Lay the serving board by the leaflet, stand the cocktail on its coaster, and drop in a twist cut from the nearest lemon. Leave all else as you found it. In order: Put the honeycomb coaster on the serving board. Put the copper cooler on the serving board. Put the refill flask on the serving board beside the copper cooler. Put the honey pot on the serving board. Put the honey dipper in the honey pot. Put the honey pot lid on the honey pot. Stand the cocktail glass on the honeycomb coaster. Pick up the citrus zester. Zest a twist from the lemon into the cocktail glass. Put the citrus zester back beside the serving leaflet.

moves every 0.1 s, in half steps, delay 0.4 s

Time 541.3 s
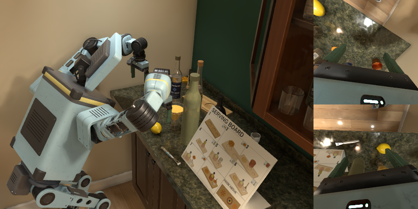C532 R505716573500600501435500576110e487667498 L477713658500600500436500577110e407675688

hold
R500496500 L500496500
R500488500e498488500 L500488500e507510507
R500474500e496474500 L498474500e513512509
R500464500e494462499 L498464500e512500505
R498456500e492456499 L500456500e510490499
R498448498500500498500e490454499 L500448500e511484495
R500450500e492456499 L500452500e509480495
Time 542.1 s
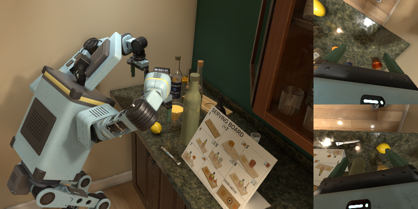C532 R505712573501600501435500576110e486665498 L476710658500600500436500577110e409676689

R500458500e494458499 L498458500e504476496
R500464500e496458500 L500462500502500498500e502474496
R500462500e494458499 L500462500e502472496
R500460500502500500500e494458499 L500460500e503472494
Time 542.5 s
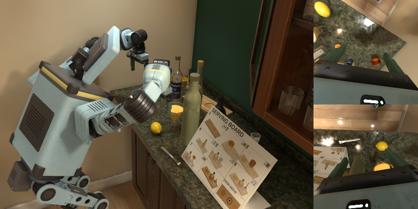C532 R505702573502600501435500576110e484655498 L476699657500600500436500577110e411672688

R498458500e494456497 L498458500e503472492
R500456500e494452499 L498456500e501468492
R500458500e494450501 L500456500e501466490
R498458498e492450499 L500458500e499466490
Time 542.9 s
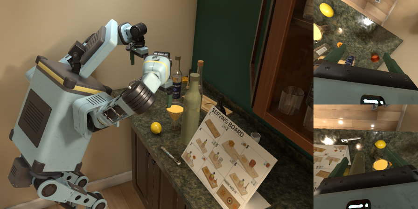C532 R505693573501600502435500576110e483646498 L476690658501600501436500577110e412666687

R498454498e492448499 L500456500e499464488
R500454500e492446501 L500454498e497464486
R500458500e492446501 L498458498e495462485
R500462500e492448501 L498462500e493462485
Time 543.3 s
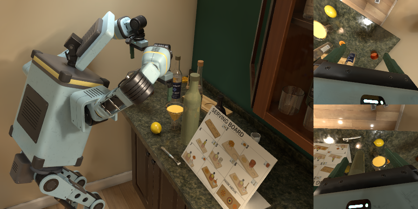C532 R505683573501600502435499576110e482635498 L476680657501600501436500577110e412659685

R500460500e492448501 L500462502e492458481
R502466500e492448503 L502468502e492464479
R502478502e493450507 L502480502498500502500e492474479
R504494502498500502500e499470508 L504498502e497488486
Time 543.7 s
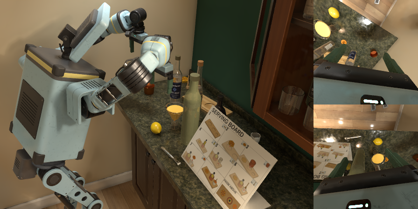C532 R505674572501600502435499576110e480623498 L476671657501600501436500577110e411650682

R504504502e505494507 L504508502
L502508502500498502500
hold
hold
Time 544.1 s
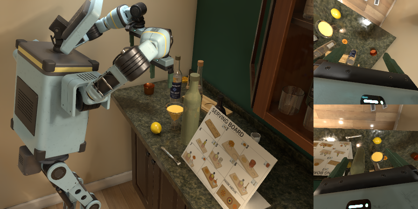C532 R505668573501600501435500576110e478613499 L476666657501600500436500577110e409644677

L498496498
B500500499
B501500494
B503499487
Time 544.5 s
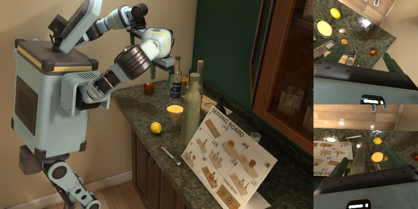C532 R505669573500600501435500576110e479614500 L477667658500600500436500577110e410645677

B504498478
B505498470
B507497463
B509497456
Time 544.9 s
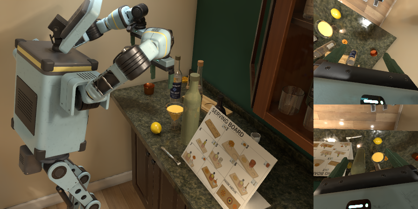C532 R506669571501600501436500577110e478614498 L478667656500600500437500578110e412645677

B510496450
B510496444
B511495438
B512495433
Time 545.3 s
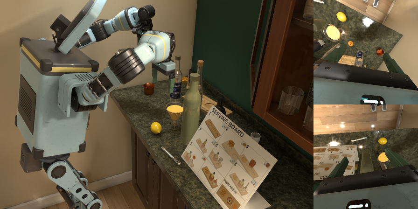C532 R507669558501600501445500584110e472614489 L489667646500600500446500584110e426645674

B513494429
B514494424
B514494422
B515494419
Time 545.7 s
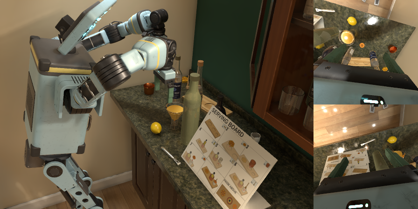C532 R507669537501600501462500592110e459614475 L505667626500600500463500593110e448645665

B515493418
B515493417
B515493417
B515494419
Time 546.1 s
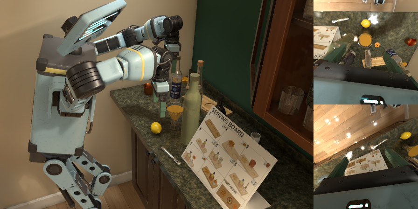C532 R500669510501600501484499599110e439614461 L520667597500600500485500599110e473645649

B515494420
B514494423
B514494426
B513494430
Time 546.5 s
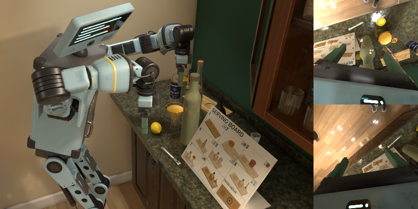C532 R487669484501600500510499600110e415614452 L528667563500600500511500599110e495645625

B512495434
B511495440
B510496446
B509496452
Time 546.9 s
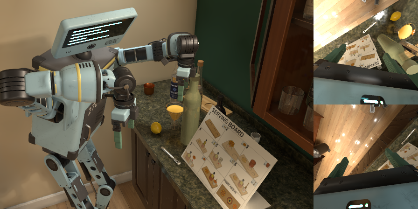C532 R469669464501600500532499595110e393614449 L527667532500600500533500594110e509645600

B507497459
B506498466
B505498474
B504499482
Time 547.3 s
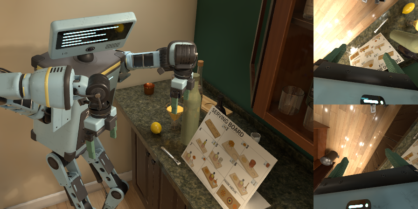C532 R453669452501600500547499588110e375614450 L522667510500600500548500588110e516645579

B502499489
hold
hold
hold
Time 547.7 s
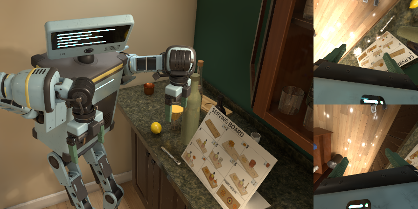C532 R445669448501600500554499584110e367614452 L518667499500600500555500583110e518645569

hold
hold
hold
L500500500
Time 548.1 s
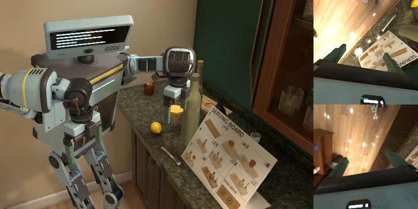C532 R444669447501600500555500583110e366614452 L517667498500600500556500583110e518645568

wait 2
E504500
E518499
E542497
E572494
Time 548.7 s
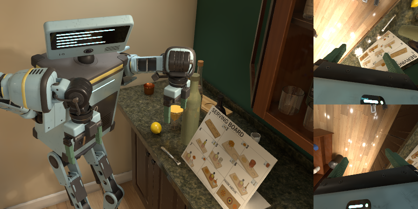C532 R444669447501600500555500583110e366614452 L518667498500600500556500583110e518645568

E601492
E626490
E645489
E660488
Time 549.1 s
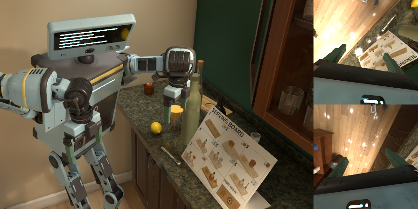C532 R444669447501600500555500583110e366614452 L518667498500600500556500583110e518645568

E667488
E666488
E659488
E645489
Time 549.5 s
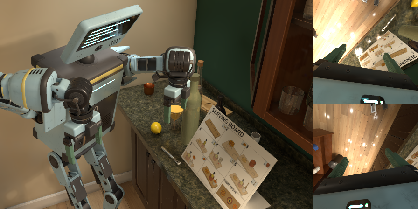C532 R444669447501600500555500583110e366614452 L518667498500600500556500583110e518645568

E625490
E599492
E569495
hold
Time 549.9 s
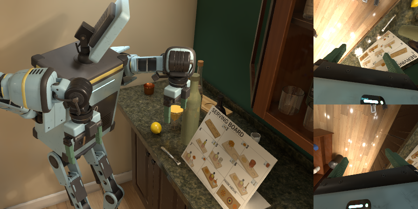C532 R444669447501600500555500583110e366614452 L518667498500600500556500583110e518645568

hold
hold
hold
hold
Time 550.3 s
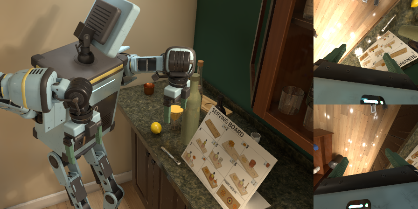C532 R444669447501600500555500583110e366614452 L518667498500600500556500583110e518645568

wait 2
L499490519497506498500e514490525
L499480539492514497500e528478553
L500472562491522496500e535466577
L499474576489526495500e535458597
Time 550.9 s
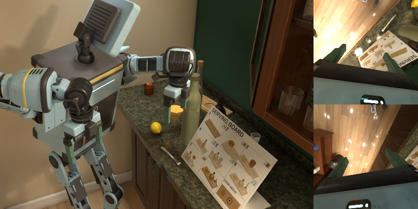C532 R444669447501600500555500583110e366614452 L518667498500600500556500583110e518645568

L500474589489530492500e531454617
L498476598489532492500e524460626
L498480602489534492500e522480627
L499480603487534491500
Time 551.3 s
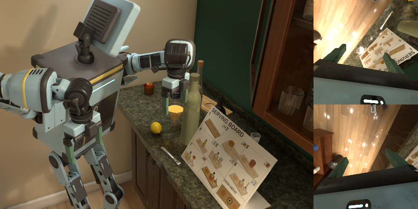C532 R444669447501600500555500583110e366614452 L517662510503600493568503574110e525638584

L501486604490534490500
L501486604491532489500
L501486604491532489500
L500488606492532487500
